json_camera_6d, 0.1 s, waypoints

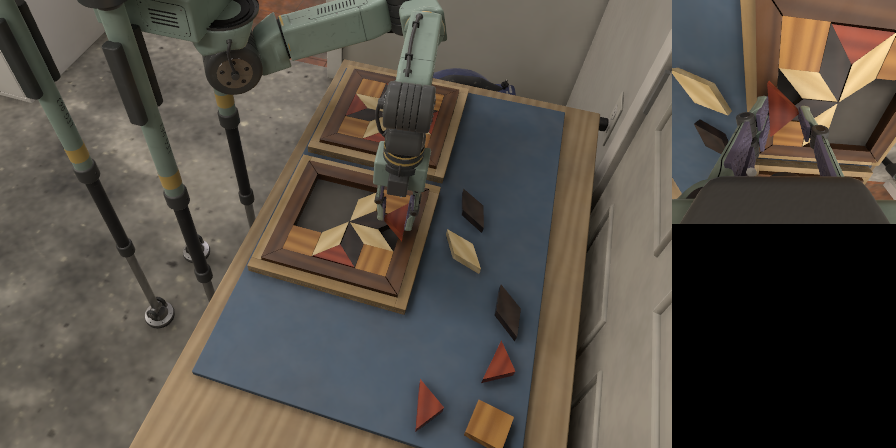R 107 -20 1015, 1 60 80, -97 -17 14, 38. Base. Camera 878, 0 -61 -79
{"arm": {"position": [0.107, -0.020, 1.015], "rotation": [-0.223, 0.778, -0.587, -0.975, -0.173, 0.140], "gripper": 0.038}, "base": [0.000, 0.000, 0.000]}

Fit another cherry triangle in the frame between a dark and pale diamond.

{"arm": {"position": [0.101, -0.014, 1.015], "rotation": [-0.285, 0.762, -0.582, -0.958, -0.222, 0.179], "gripper": 0.034}, "base": [-0.001, 0.000, 0.000]}
